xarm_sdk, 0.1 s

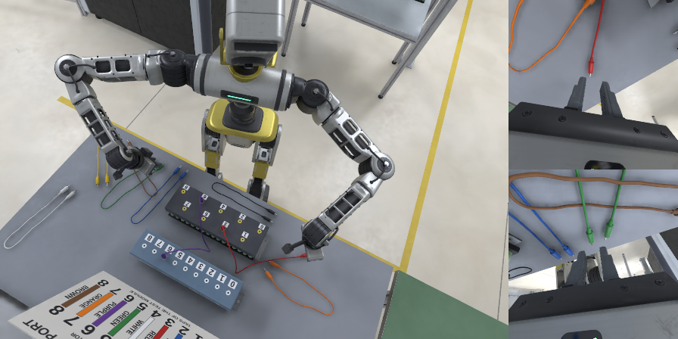R 240 -284 60, -44 23 -87, -46 -89 0, 23. L 448 328 91, -3 16 -99, -95 -30 -1, 26. Base. Camera 717 92 1102, -46 0 -89, -19 98 9
right.set_servo_cartesian([239.9, -284.3, 59.5, 180.0, 29.8, -27.7])
right.set_gripper_position(181)
left.set_servo_cartesian([448.4, 327.7, 90.9, -179.2, 9.2, -72.4])
left.set_gripper_position(197)
base.move(0.0, 0.0, 0.0)

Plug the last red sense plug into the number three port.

right.set_servo_cartesian([239.7, -284.3, 59.5, 180.0, 29.9, -27.7])
left.set_servo_cartesian([452.7, 336.0, 68.9, -179.7, 10.1, -65.0])
base.move(0.1, 0.0, 0.0)
